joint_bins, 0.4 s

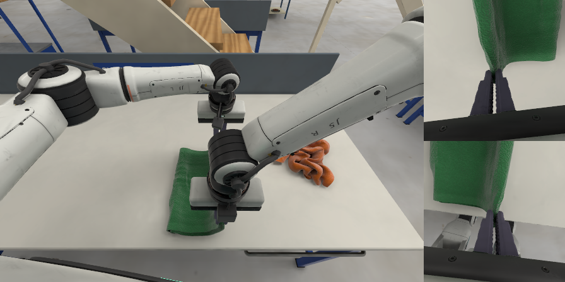R joints 119 0 -122 119 -75 50 96, 287 9 911, 0 1 -100, 14 -99 -1, 6. L joints 85 14 -93 76 -102 82 -108, 552 49 910, 16 3 -99, -15 99 1, 6. Torso joints 394. Base. Head 9 49. Camera 147 12 1360, 65 10 -75, 15 -99 0

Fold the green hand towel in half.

117 139 94 140 92 106 136 14 113 94 120 90 117 114 129 14 129 128 128 128 128 128
